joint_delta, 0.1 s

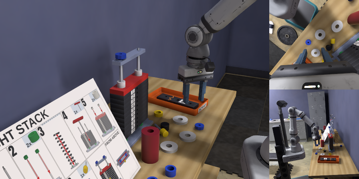R joints 30 0 136 0 45 27, 339 -158 948, 0 0 -100, 84 54 0, 50. Torso joints 439. Camera 347 801 1378, 19 -90 -39, -98 -21 0

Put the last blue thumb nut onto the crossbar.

R539545547495408386500
